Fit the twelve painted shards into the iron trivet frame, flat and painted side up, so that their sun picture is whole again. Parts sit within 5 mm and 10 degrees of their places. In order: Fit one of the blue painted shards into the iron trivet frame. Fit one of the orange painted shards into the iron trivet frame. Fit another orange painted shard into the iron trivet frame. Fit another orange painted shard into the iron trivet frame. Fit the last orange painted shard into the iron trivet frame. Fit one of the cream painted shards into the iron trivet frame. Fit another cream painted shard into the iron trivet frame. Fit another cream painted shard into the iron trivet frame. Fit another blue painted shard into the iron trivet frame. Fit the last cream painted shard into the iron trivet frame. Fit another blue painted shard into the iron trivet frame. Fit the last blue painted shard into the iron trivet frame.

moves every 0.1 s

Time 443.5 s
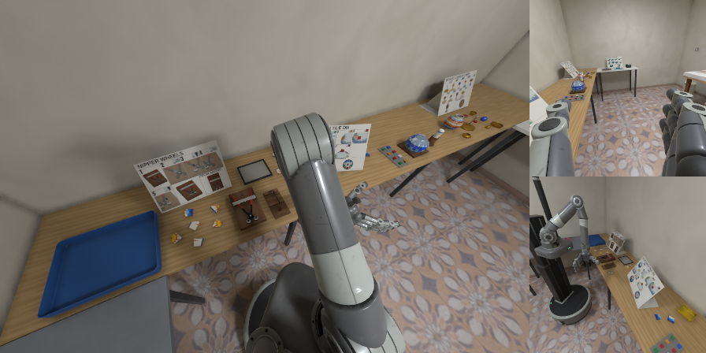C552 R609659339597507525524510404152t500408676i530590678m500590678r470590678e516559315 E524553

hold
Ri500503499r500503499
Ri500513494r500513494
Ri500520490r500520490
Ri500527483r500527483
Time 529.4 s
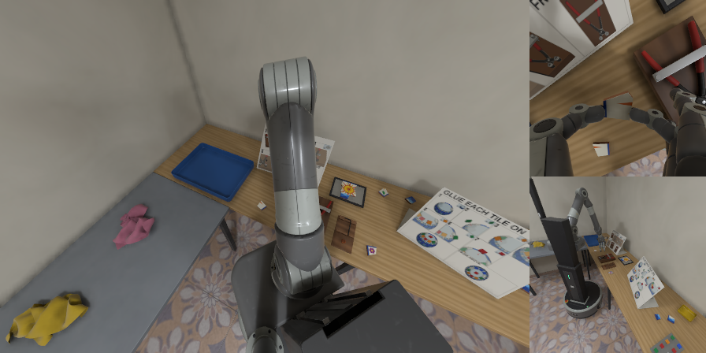C552 R536704386514597522552512415037t500468659i530595677m500528660r470597676e512545338 E475553

R535497494501495495500
R538497494501494496500e539497496
R545498496500493497500e536499496
R550499497499491497500e540501496
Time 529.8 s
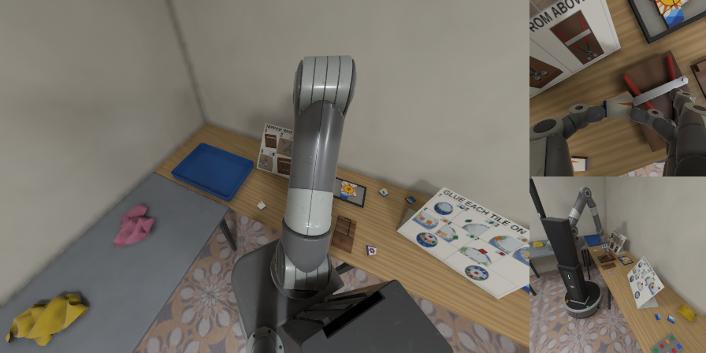C552 R555702383518595525562508422037t500468659i530595677m500528660r470597676e528543337 E475553

R555500499498490497500
R558502502497490498500
R557504506496489500500
R555506510495489501500
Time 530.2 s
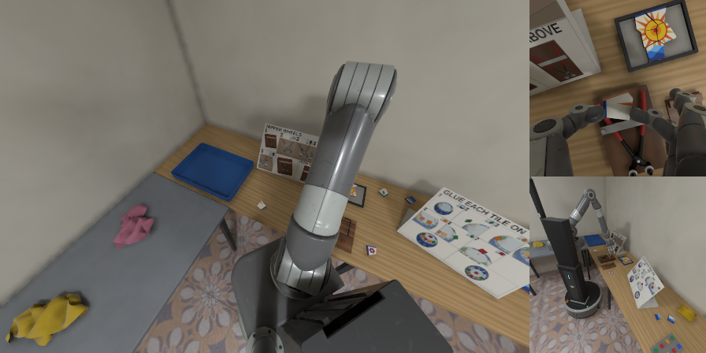C552 R577703384518596524572504431037t500468659i530595677m500528660r470597676e546546336 E475553

R551507513494489502500
R545508516493490503500
R539509519492491503500
R533511521492492503500e516528520
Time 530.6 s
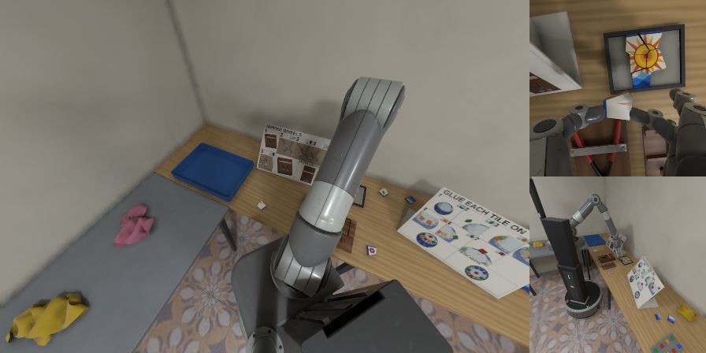C552 R600707392510598515584500445037t500468659i530594677m500528660r470597676e556556343 E475553

R526513523492493504500
R521515524492495504500
R515518524494496504500
R509521523495498503500
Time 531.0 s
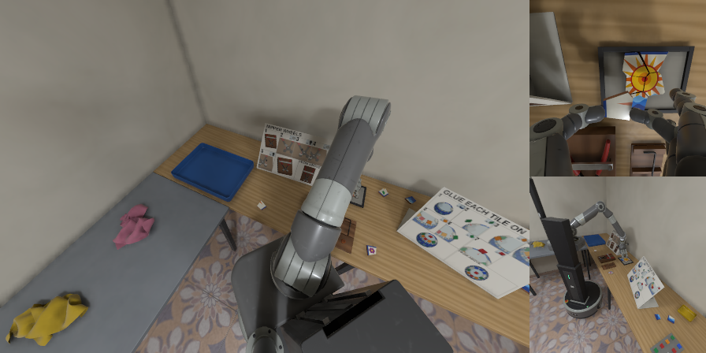C552 R610714402502600503588500453037t500468659i530594677m500528660r470597676e562571352 E475553

R505521516497500502500
R501519509
R500512503
R499504501
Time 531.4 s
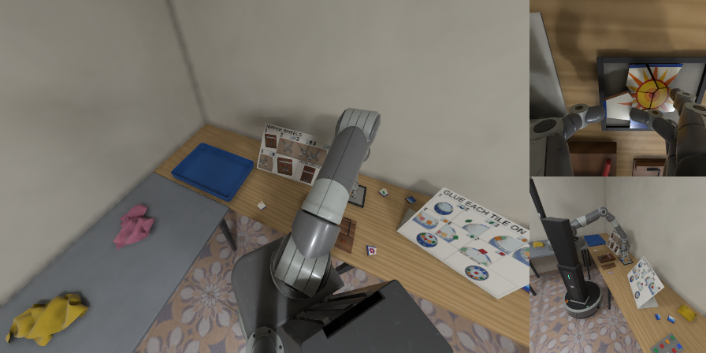C552 R611722406500600500588500453037t500468659i530594677m500528660r470596676e564581357 E475553

hold
hold
Ri500503499r500502499
Ri500510495r500510495
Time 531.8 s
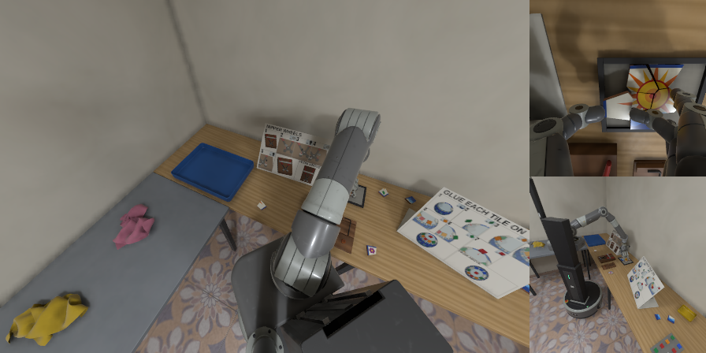C552 R611722407500600500588500453037t500468659i530596676m500528660r470597675e564581357 E475553

R500500500500499500500
Ri500509495r500509495
Ri500509494r500509494
Ri500509494r500509494
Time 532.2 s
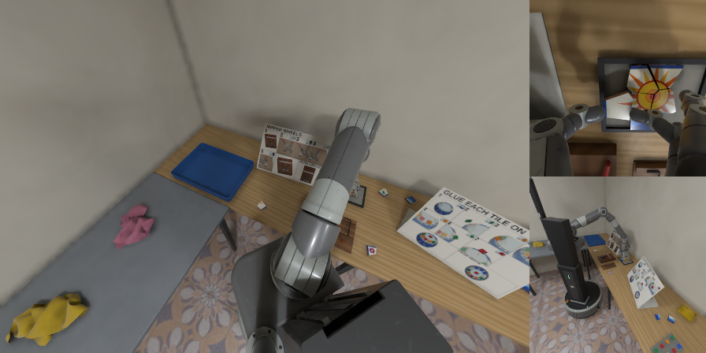C552 R611723407500600500589500454037t500468659i530608669m500528660r470610668e564581357 E475553

Ri500509494r500509494
Ri500509494r500508494
Ri500509493
hold
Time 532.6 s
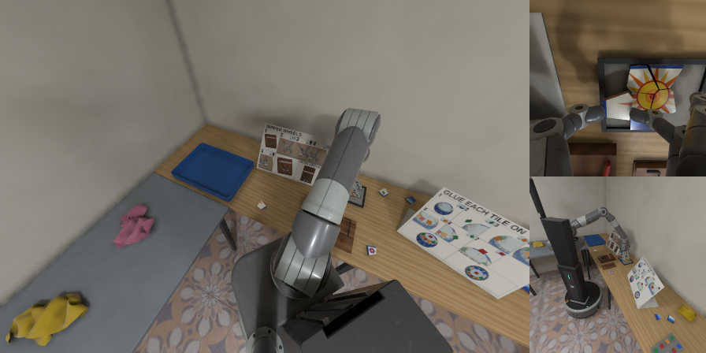C552 R611723407500600500589500454037t500468659i530619662m500528660r470619662e564581357 E475553

hold
R500502500498499502500
R500505501496497504500
R500507500
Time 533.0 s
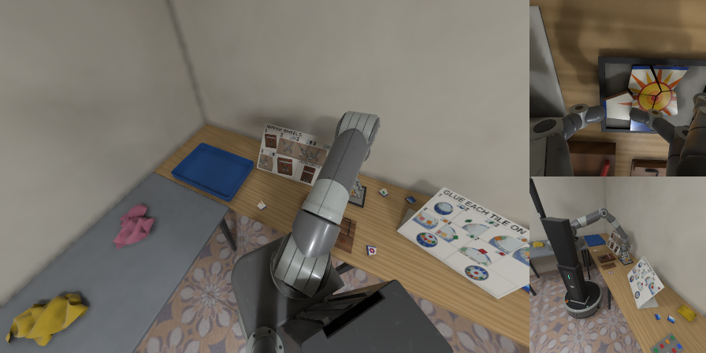C552 R611724407497600497590501456037t500468659i530621660m500528660r470620661e565584358 E475553

R500506500499499501500
R500504500
R501503501
R501502501
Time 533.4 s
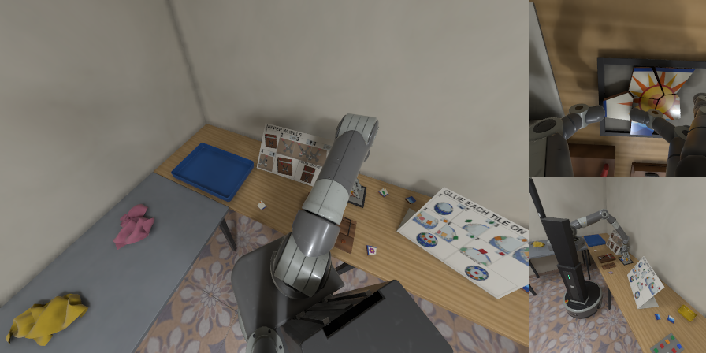C552 R611726407496600496590502457037t500468659i530621659m500528660r470620661e566587359 E475553

R501502500
hold
R500502500
hold
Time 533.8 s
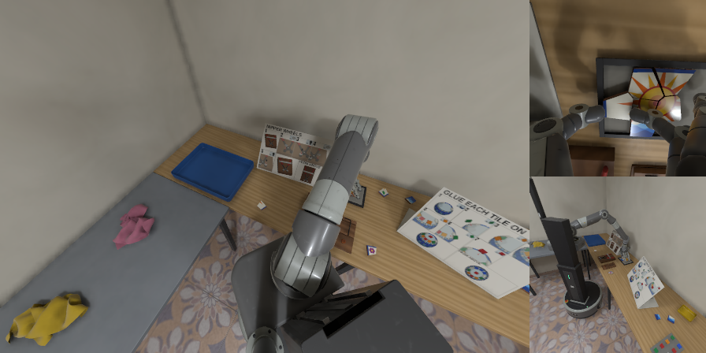C552 R611727407497600496590502457037t500468659i530621659m500528660r470620661e566587359 E475553

hold
hold
Rt500508496i500503498m500487495r500503497
Rt500503499i500501499m500495499r500501499
Rt500499500i500499501m500501500r500500501
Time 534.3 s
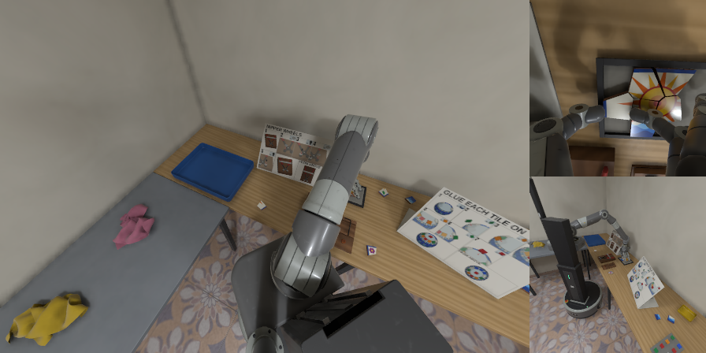C552 R611727407497600496590501457037t500468659i530623659m500528661r470621660e566587359 E475553

Rt500497500m500502500
Rt500496500m500504500
Rt500495500i500500499m500505500r500500499
Rt500497500i500502498r500503497
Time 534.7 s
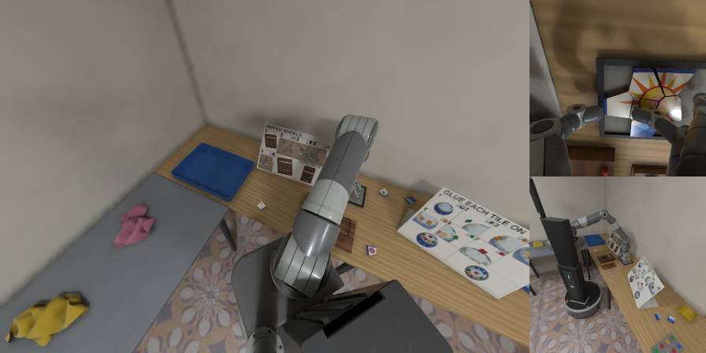C552 R611727407497600496590501457045t500464658i530621659m500532661r470618663e566587359 E475553

Rr500505496
Rt500500499
Ri500501499
Rr500505496
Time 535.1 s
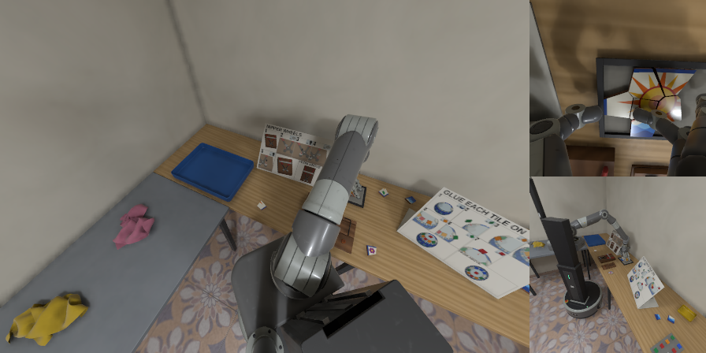C552 R611727407497600496590501457046t500464658i530624657m500534661r470622660e566587359 E475553

hold
Rr500502498
R500499500t500502500m500498499
R500492498t500501500i500499501m500497499r500499501
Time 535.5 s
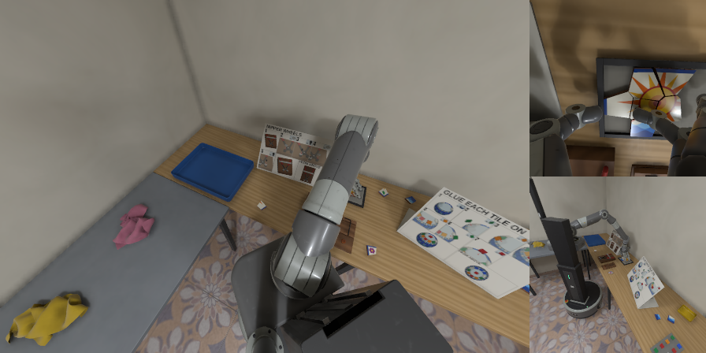C552 R611726407497600496590502457045t500465658i530624657m500533660r470624657e566587359 E475553

R500484496501500499500t500502500i500501500r500500499
R498479491504500497500t500503500i500499501m500494499r500499501
R494477486508500494500t500501500i500501500m500500501r500501499
R489478482511500492500m500501500
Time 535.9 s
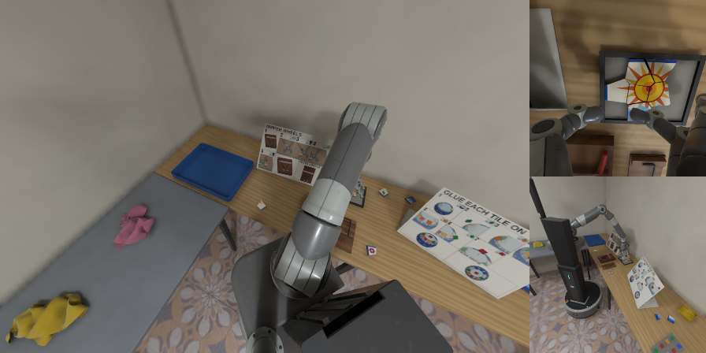C552 R610717403503600505590499457040t500466658i530624657m500530660r470624657e564575354 E475553

R483480479513499491500
R475483478513496490500m500501500
R468486477511492490500
R458489476507489492500
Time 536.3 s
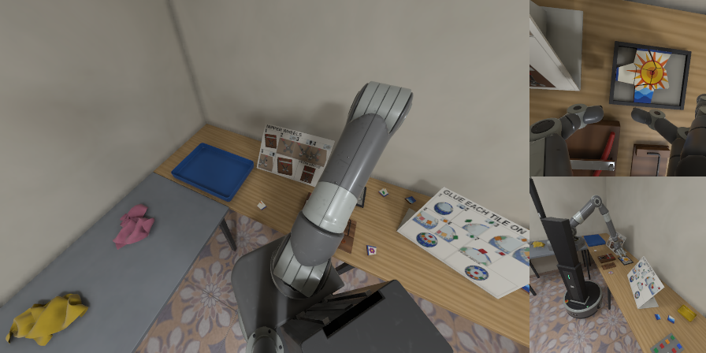C552 R598710393516596524593493464042t500466658i530625657m500531660r470625657e561557341 E475553

R449491477504486495500
R445493480501484497500
R443496482498483499500
R442499485497483500500
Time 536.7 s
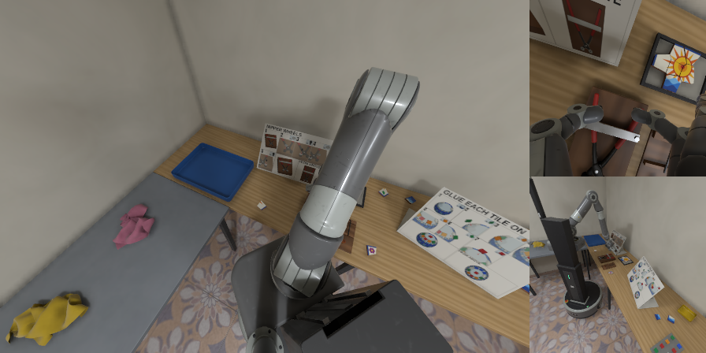C552 R573707384514595529599489489042t500466658i530625657m500531660r470625657e554548335 E475553

R442500487497483499500
R442501488498482499500
R442502489498482500500
R442503489498482500500
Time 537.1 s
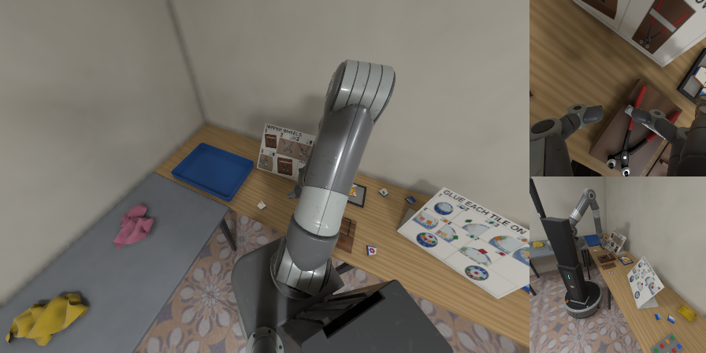C552 R547708378507595529598487516042t500466658i530625657m500531660r470625657e542545336 E475553

R441503490499482500500e471499507
R441504491499482501500e471500507
R442505491498481501500e472502507
R443506492498480501500
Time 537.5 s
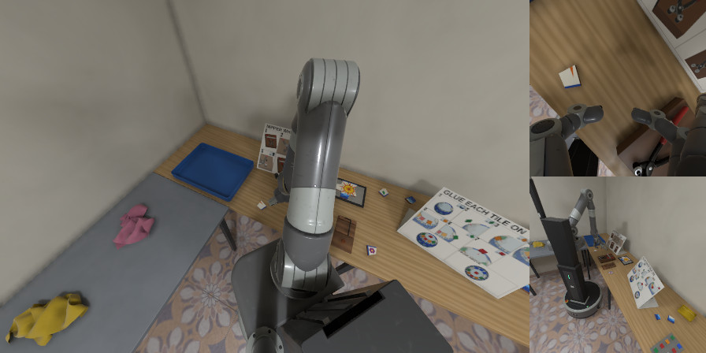C552 R524709375500596528591488541042t500466658i530625657m500531660r470625657e529545340 E475553

R444507492499480501500
R451508491500482500500
R460508491501484499500
R472509494502489500500
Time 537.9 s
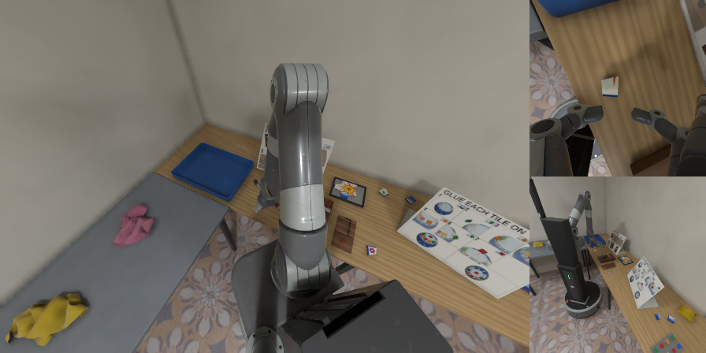C552 R500713370493596527574487566042t500466658i530625657m500531660r470625657e516548343 E475553

R484510496501495500500
R494506498501498500500
hold
hold
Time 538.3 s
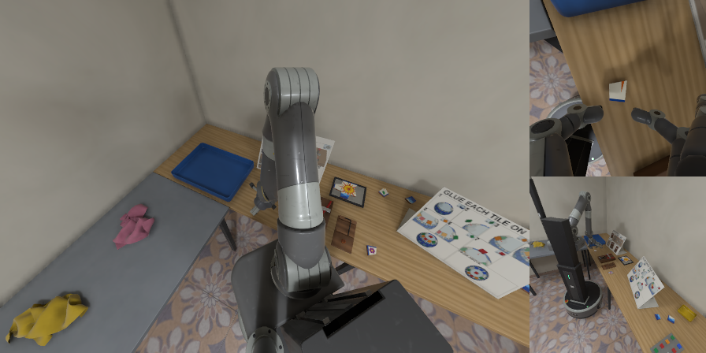C552 R497715369492596528572486568042t500466658i530625657m500531660r470625657e513551346 E475553

hold
R500502502498500500500
R499505503495500499500
R499507504493500498500
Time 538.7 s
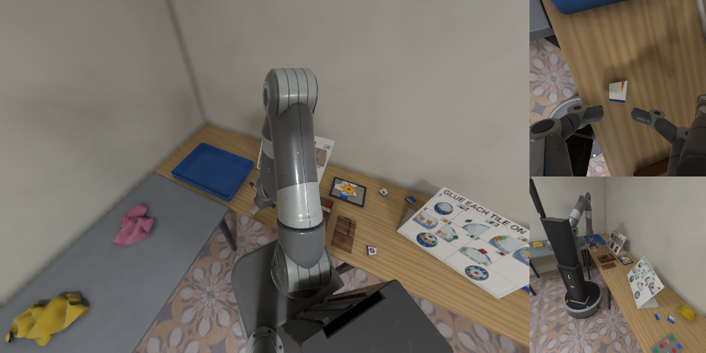C552 R497717370493597524572488569042t500466658i530625657m500531660r470625657e512552346 E475553

R498509506492501498500
R498513508490501497500
R498517509488500496500
R497517507489500497500
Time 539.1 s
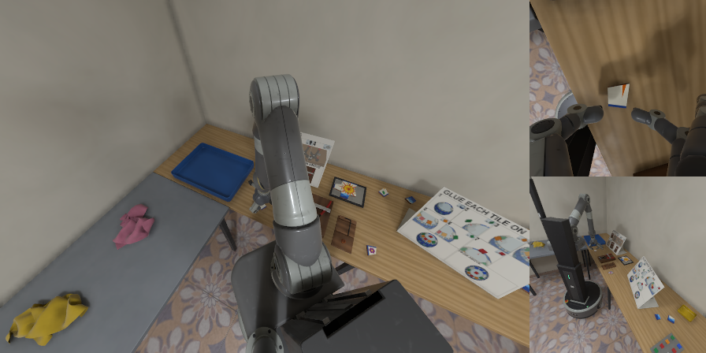C552 R496723373498600508572496569042t500466658i530625657m500531660r470625657e504556349 E475553

R498515505491500498500
R500514503494500498500
R499512502497500499500
R499509501
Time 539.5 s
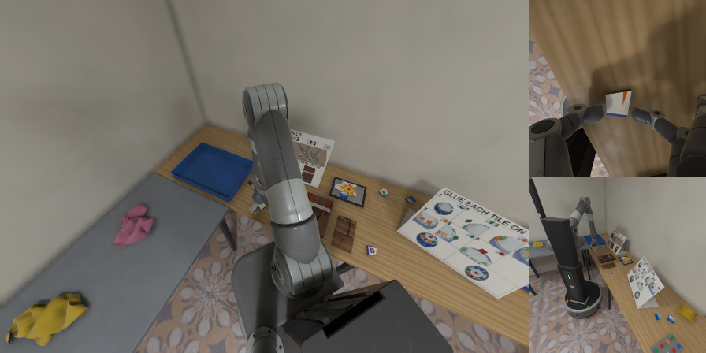C552 R496729374500600500572500569042t500466658i530625657m500531660r470625657e499563353 E475553

R500506501
R501503500
hold
hold
Rt500506500m500495500
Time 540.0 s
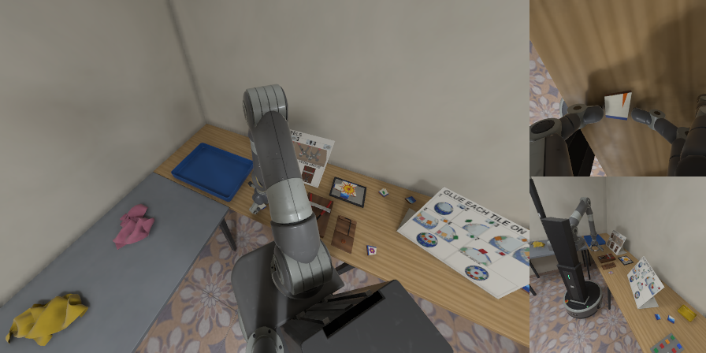C552 R496731374500600500572500569042t500466658i530625657m500531660r470625657e499565354 E475553

hold
Rm500495500
Rt500504500m500495500
Rm500495500
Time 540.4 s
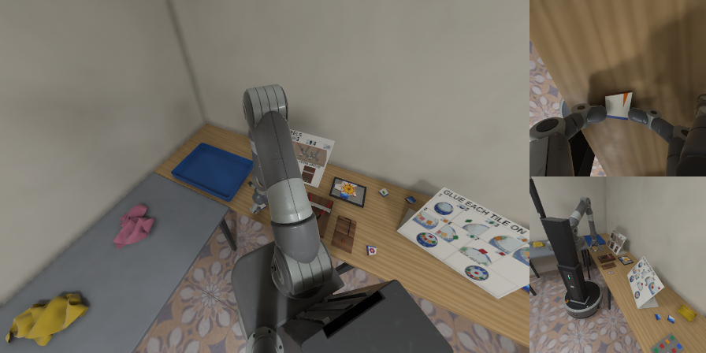C552 R496730374499600500572500569031t500472658i530625657m500525660r470625657e499564354 E475553

Rt500498500m500499500
Rt500502498i500497503m500494497r500497503
Rt500506496i500493506m500489494r500493506
Rm500489495r500493506
Rt500508497i500492506m500487495r500492506
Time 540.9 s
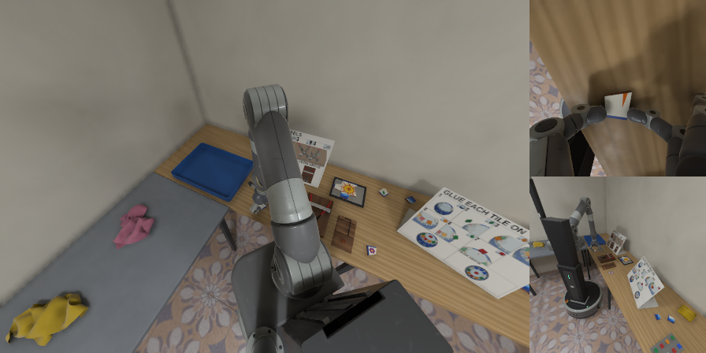C552 R496730374500600500572500569030t500471658i530619662m500524660r470619662e499564354 E475553

R500496500t500509496i500492506m500486494r500492506
R501488499i500492506m500485494r500492506
R505479498501500500500t500511496i500492505m500484493r500492505
R511471495502499500500i500492505r500492505
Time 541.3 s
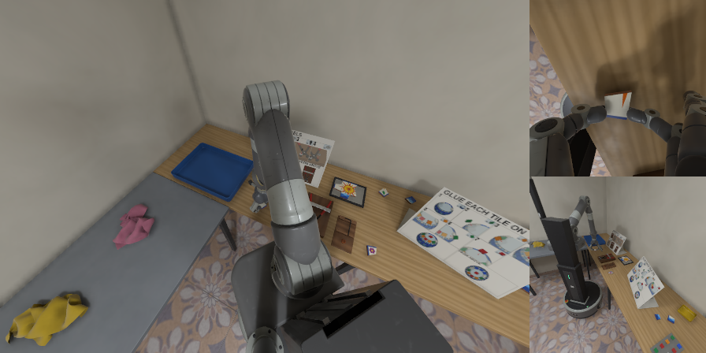C552 R497725374499600501572500569030t500471658i530610668m500524660r470610669e500560351 E475553

R521468493504498500500t500511495i500492505r500492505
R532470491507497501500i500492505r500492505
R542475491508496500500
R551480492507495499500
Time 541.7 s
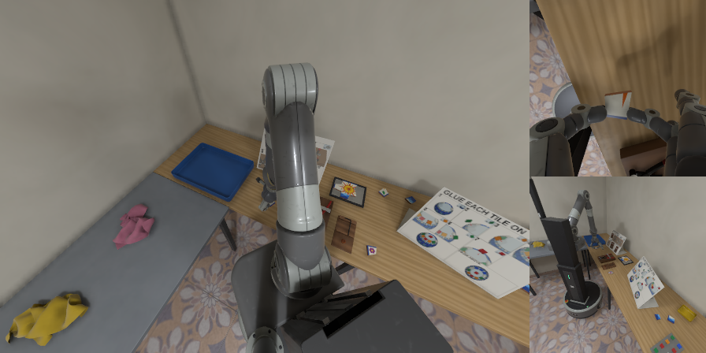C552 R510712371499599511569493572030t500471659i530601674m500524660r470600674e513547341 E475553

R554486494506494497500
R556491496505494496500
R555493498505495495500
R554495500506496494500
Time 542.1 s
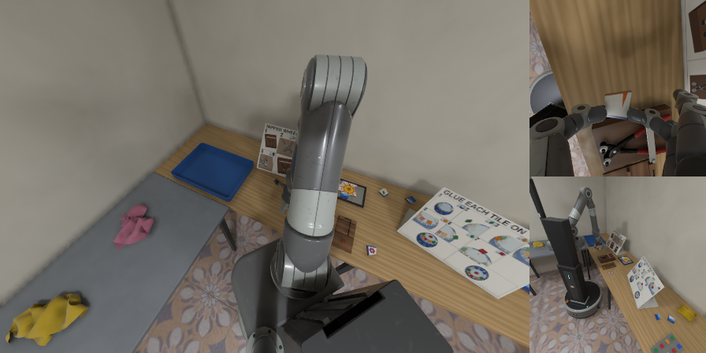C552 R535707369503598520561483577030t500471659i530599675m500524660r470599675e531543335 E475553

R554496502505496493500
R554497503504495493500
R555498505503495493500
R557499507501496493500
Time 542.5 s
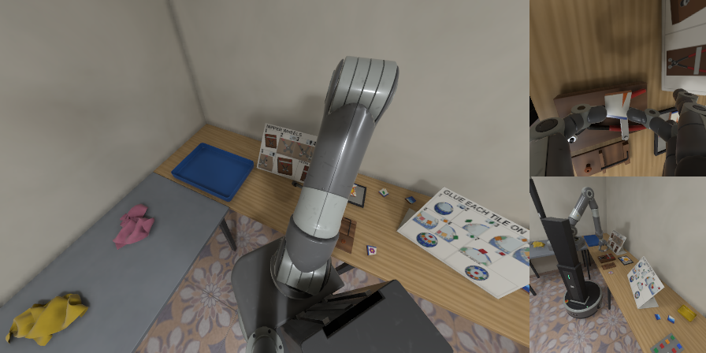C552 R560706371510596527553472580030t500471659i530599675m500524660r470599675e543543333 E475553

R559500508499496494500
R559501510498496494500
R559501511498496495500
R558501513497495496500
